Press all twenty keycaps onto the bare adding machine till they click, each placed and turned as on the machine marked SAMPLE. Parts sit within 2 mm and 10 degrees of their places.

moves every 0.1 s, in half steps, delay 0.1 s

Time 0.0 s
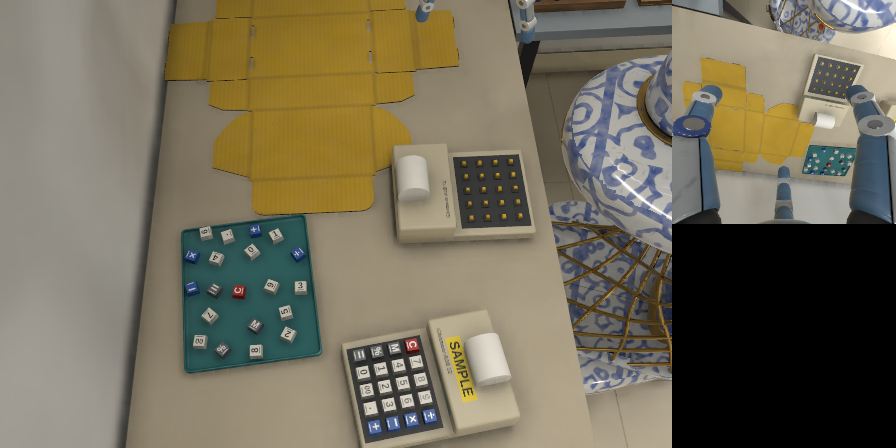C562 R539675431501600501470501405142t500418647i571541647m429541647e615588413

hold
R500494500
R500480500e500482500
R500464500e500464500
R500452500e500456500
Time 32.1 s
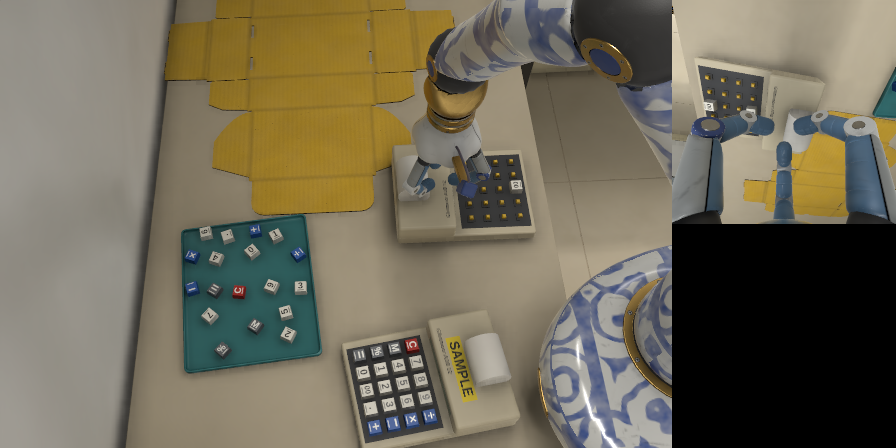C562 R523715384500600501407500537025t500480633i518510633m482510632e546589338

R397502440499556502500
R396514442499558502500e444540441
R400524443499556502500
R404536445499556502500
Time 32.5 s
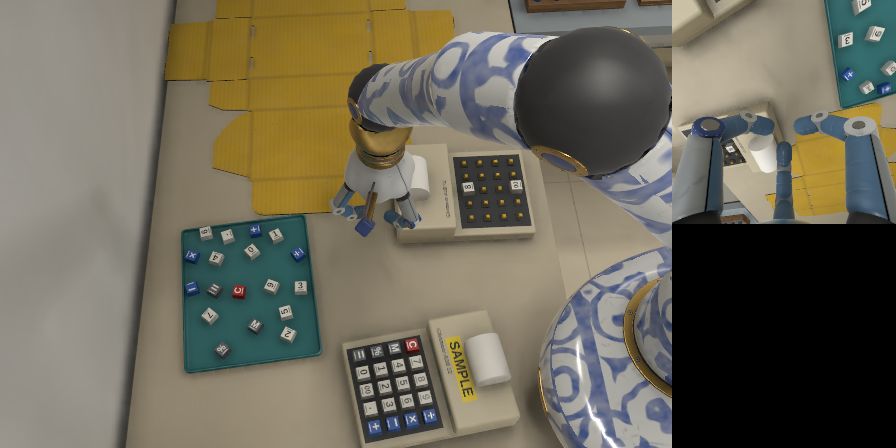C562 R501716371501600501431500573025t500480633i518510633m482510632e535594324

R407544446499556502500
R410554449499556502500
R421560456499556502500
R442562468499550502500
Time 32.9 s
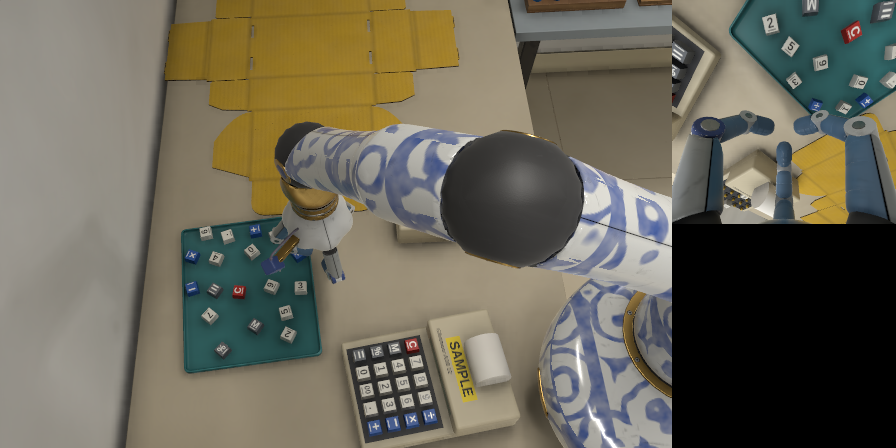C562 R481726359501600501467500594025t500480633i518510633m482510632e523608313

R461556478499540502500
R480542490500526504500
R494526500500514504500
R499512502499506502500
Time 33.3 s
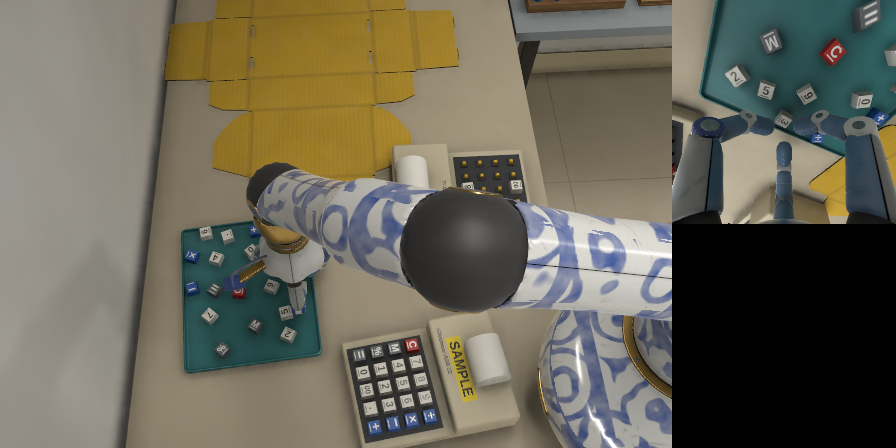C562 R474737355501600501492499600025t500480633i518510633m482510632e516620309

hold
hold
R502500501
hold
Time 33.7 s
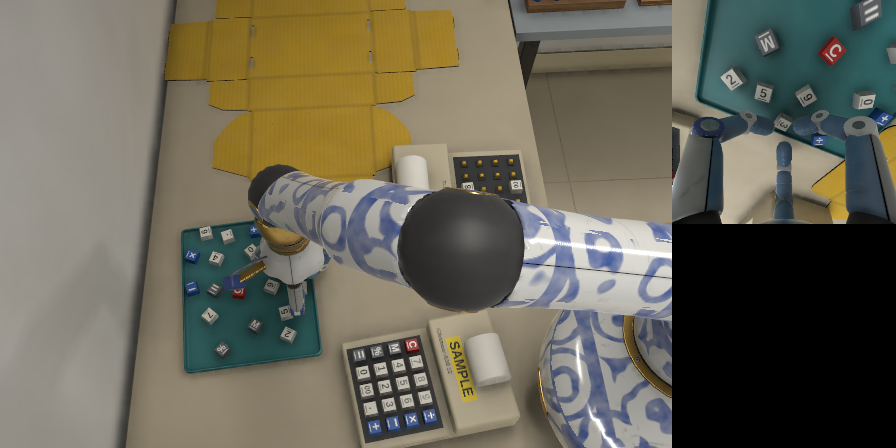C562 R474738355500600500494500600025t500480633i518510633m482510632e516621310

hold
hold
R501500503
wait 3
R501512498
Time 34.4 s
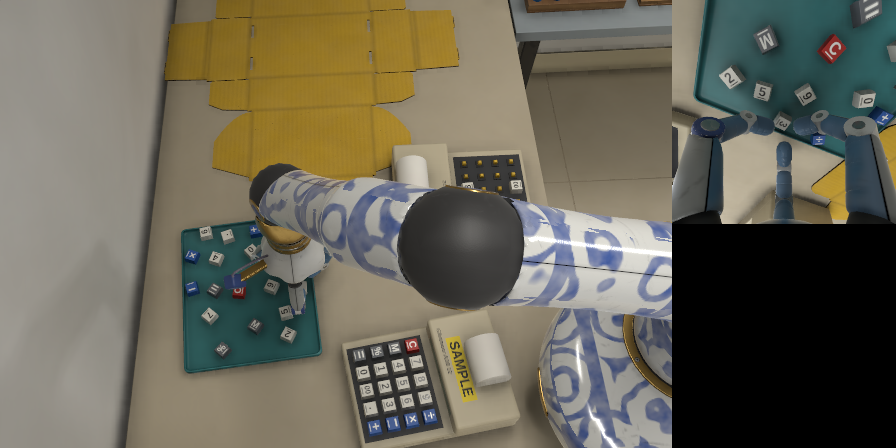C562 R474738356500600500494500600025t500480633i518510633m482510632e516621310

R501524498
R498524499
R498516499
hold
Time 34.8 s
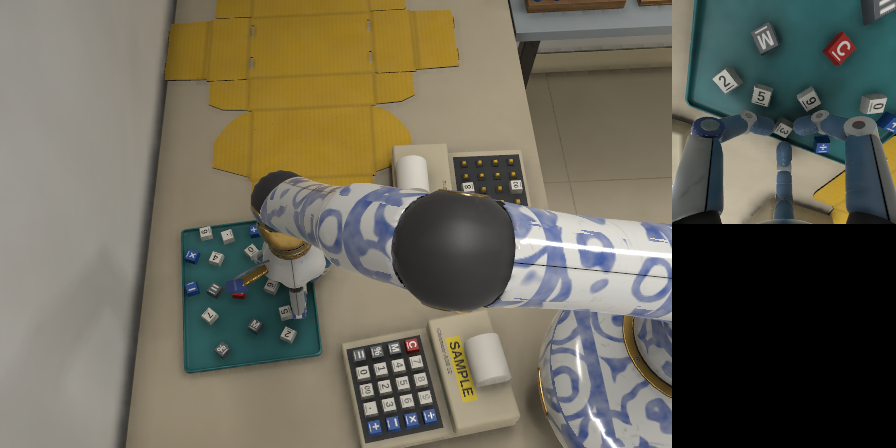C562 R474742355500600500494500600025t500480633i518510633m482510632e515623311

hold
hold
Rt500506500i495498500m504497500
hold
Rt500505500
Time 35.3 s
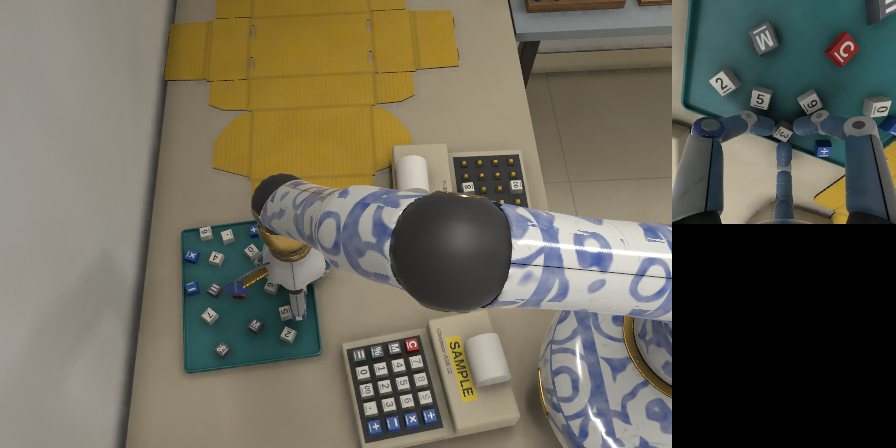C562 R474743355500600500494500600023t500481633i517510633m483510632e515624311

Rt500504500i496497500m504498500
Rt500500499i498499499m502499499
Rt500502497i495497496m505497496
Rt500503496i494497495m506497495
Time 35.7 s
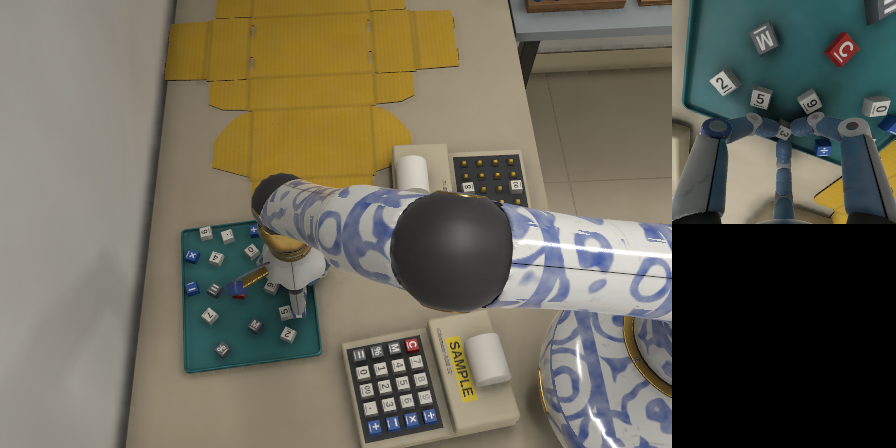C562 R474742355500600500494500600017t500485633i514508634m485508633e515624311

Rt500503498
hold
hold
R500494500
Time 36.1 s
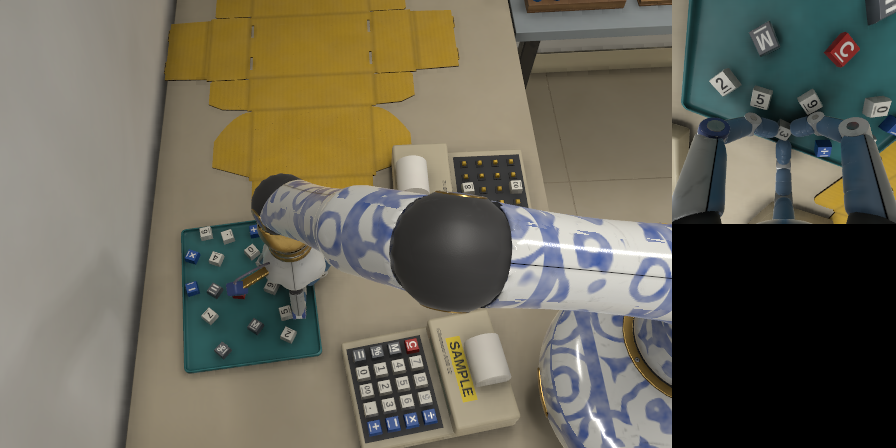C562 R474742355500600500494500600017t500485632i514508633m485508632e515624311

R502482501e504492491
R499470504500494500500
R495466507500484500500
R490474513500472500500
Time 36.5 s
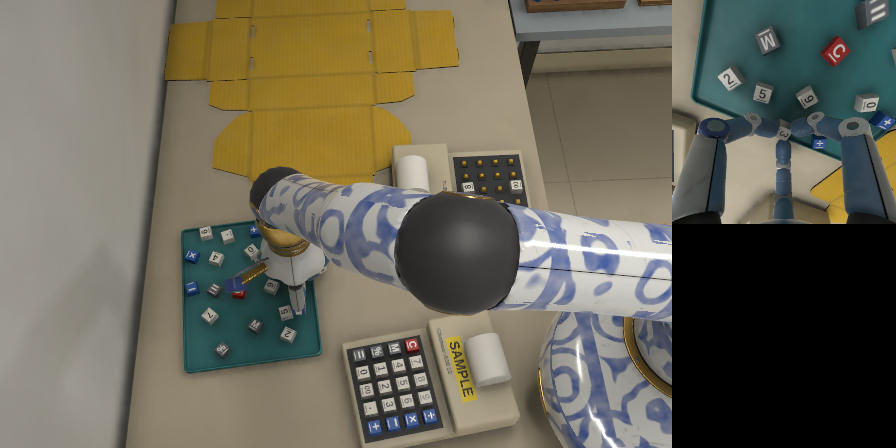C562 R473738356500600500490500600017t500485632i514508633m485508632e515622310

R486492520501464498500
R484510517501466498500
R491518512500478500500
R499520504499490502500
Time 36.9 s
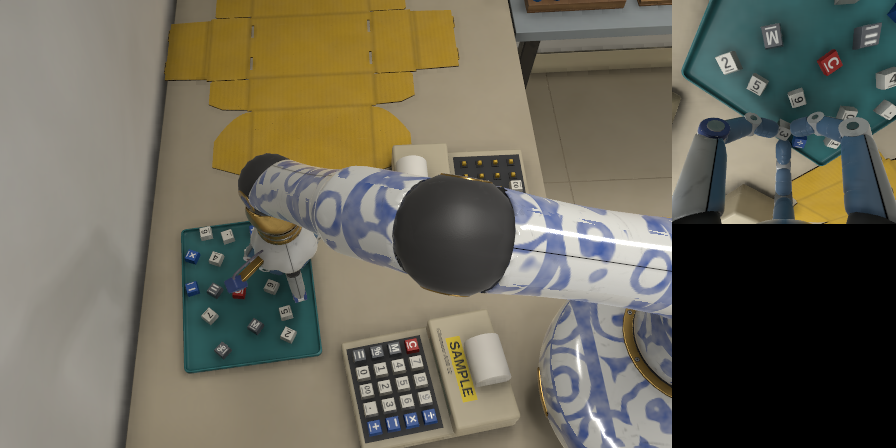C562 R471737359501600500467500595017t500485632i514508633m485508632e515622314

R500520500500496500500
R500520500
R500516500
R500508500
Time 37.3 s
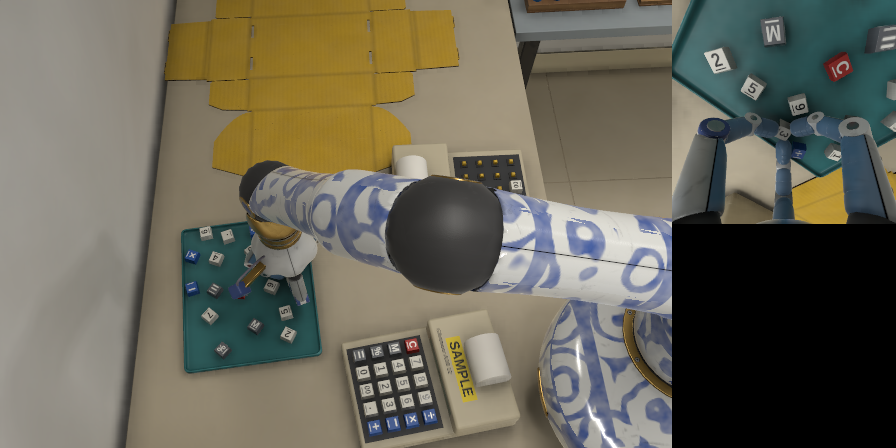C562 R471742359501600500465500593017t500485632i514508633m485508632e514625315

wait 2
Rt500502499i495498497m505498497
Rt500501500i498499499m502499499
Rt500499500i501500500m499500500
Rt500498500i501501500m499501500
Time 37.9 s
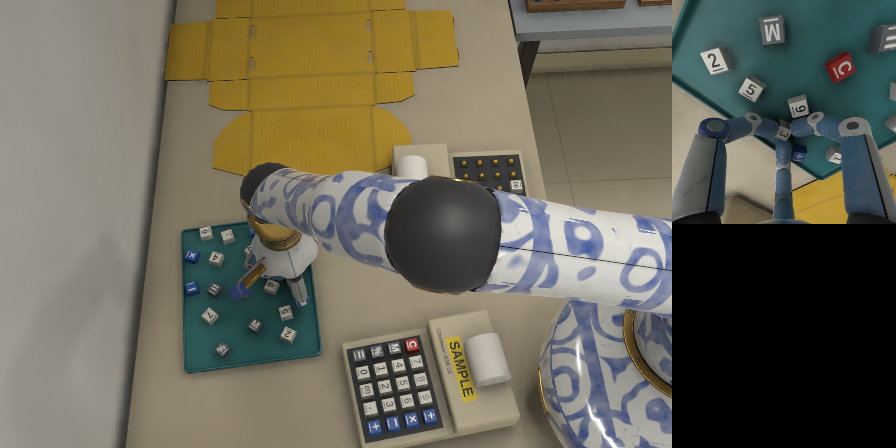C562 R471742359501600500465500594017t500484632i514508633m485508632e514626316

Rt500497500i502501500m498501500
Rt500497500i503502500m497502500
Rt500497500
Rm499501500
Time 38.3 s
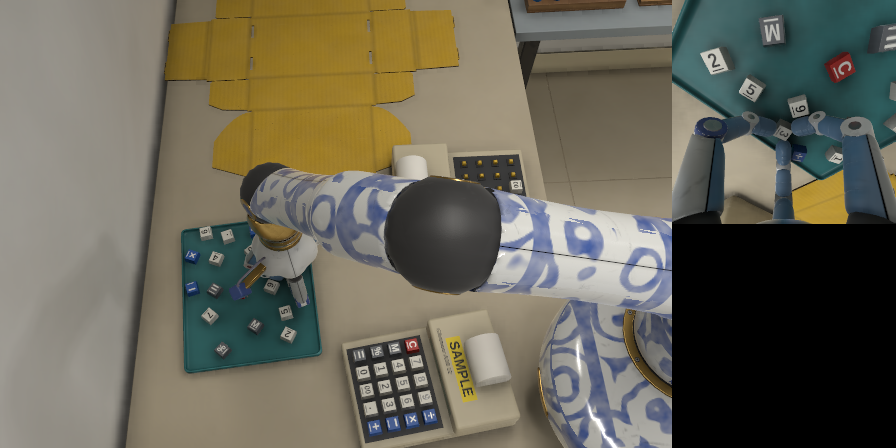C562 R471742359501600500465500594021t500482633i516509633m483509633e514626315

R500498500
R500488500
R500478500500498500500
R496476499501488503500
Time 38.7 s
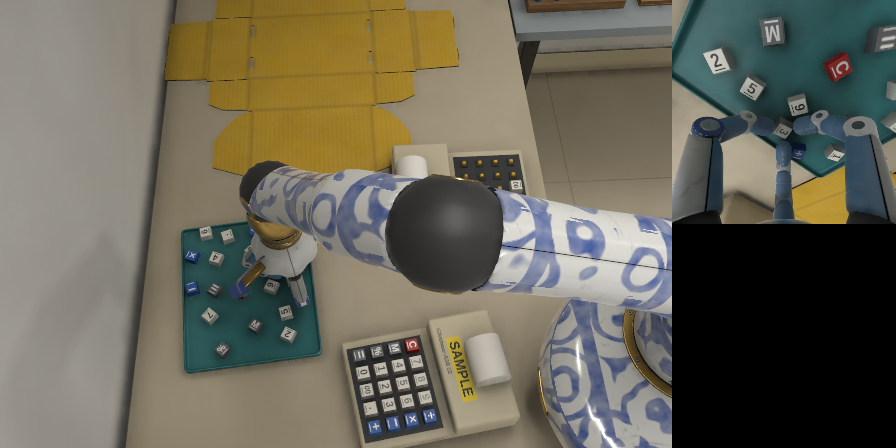C562 R471741359501600500464500593025t500480632i518510633m482510633e514625315

R491482496501476503500
R488488493503456503500
R486490492504440506500
R485490494506434507500
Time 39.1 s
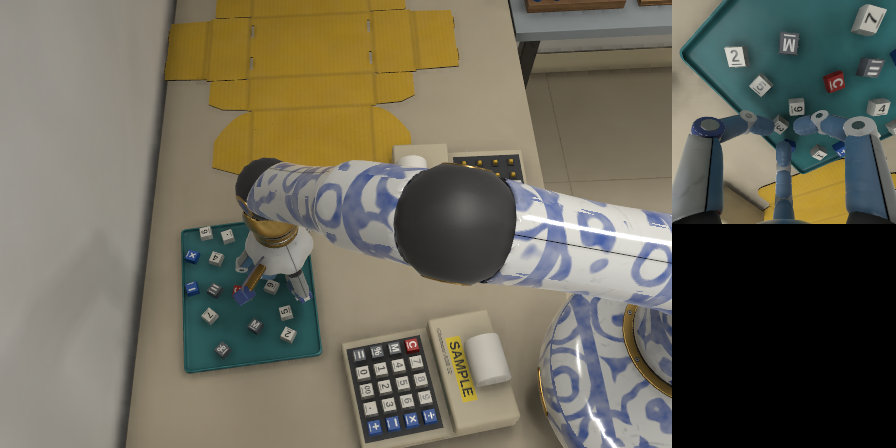C562 R468737358498600502442497582025t500480632i518510633m482510633e515621316

R483492493506434507500e508486507
R483496493507442505500
R484500491505452504500
R485504494503468503500
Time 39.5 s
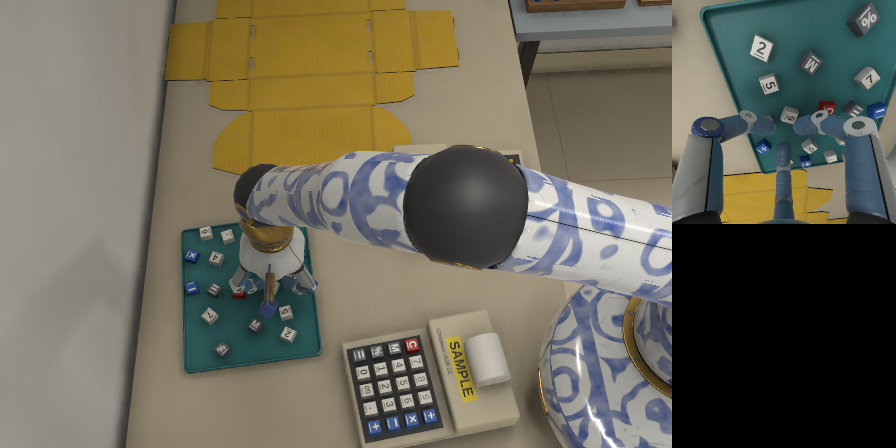C562 R465736357493600504412492547025t500480632i518510633m482510633e517618317

R489508496502484501500
R493506497502494501500
hold
hold
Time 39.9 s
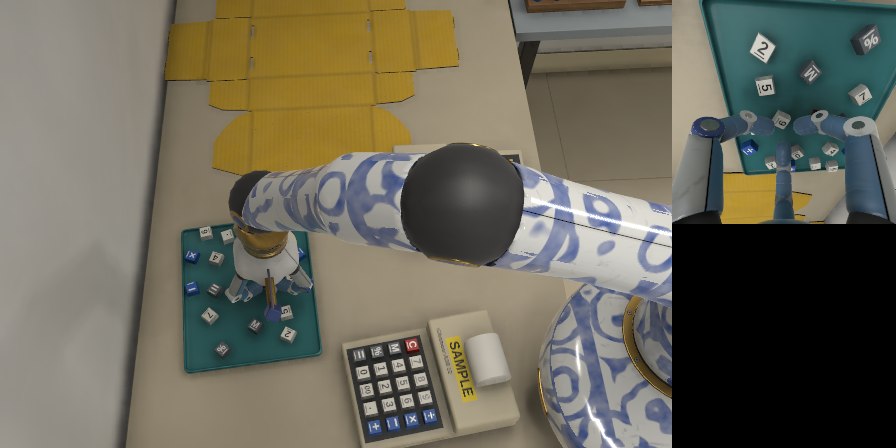C562 R462737356491600504407490536025t500480632i518510633m482510633e517619318

R502516501
R503528499
R503526499
R502516501
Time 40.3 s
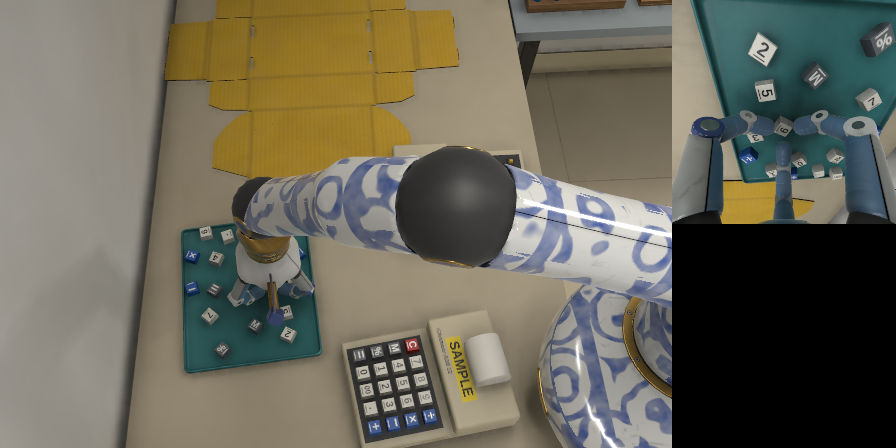C562 R463741356491600504407491536025t500480632i518510633m482510633e516621319

hold
R500502500
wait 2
Rt500505500i495498500m504498500
hold
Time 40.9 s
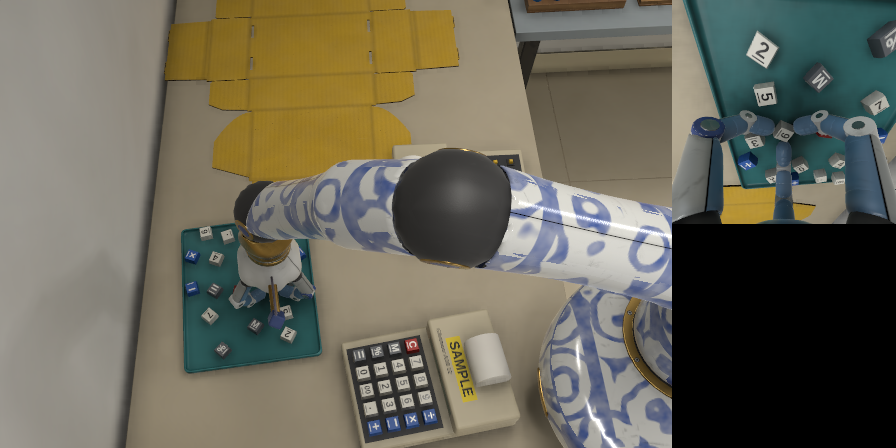C562 R463743356491600504407490536025t500480632i518510633m482510633e515622319

Rt500505500i495497500m504498500
Rt500504500i495497500m505498500
Rt500504500i500500499m500500499
Rt500500499i496498497m503499498
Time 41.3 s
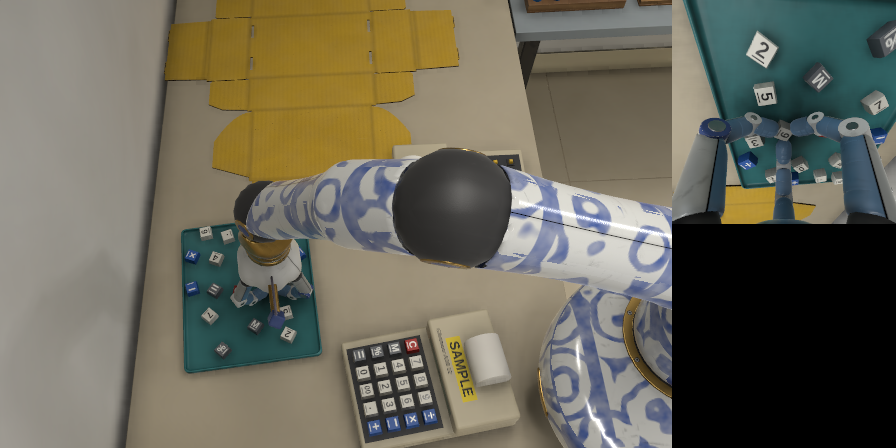C562 R463743356491600504407490536017t500485633i514508634m485508633e515622319

Rt500502497i493496494m506497495
Rm507496495
Rm507497496
Ri493497496
